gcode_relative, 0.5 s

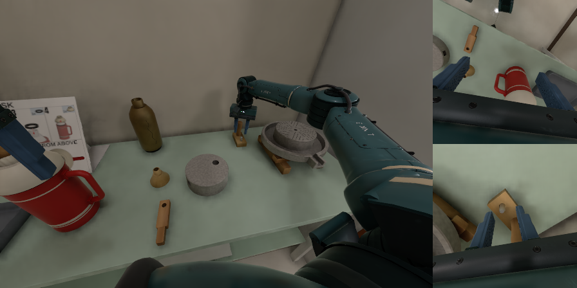R 589 -380 888, -1 2 -100, 65 76 1, 36. L 309 170 1125, 0 0 -100, 0 100 0, 110. Base. Head -24 38. Camera 108 -35 1259, 72 -32 -62, -41 -91 0

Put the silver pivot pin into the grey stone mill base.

T1 G91 G1 X1.8 Y-10.9 Z-34.1 A-0.2 B-0.5 C0.0 S36.4
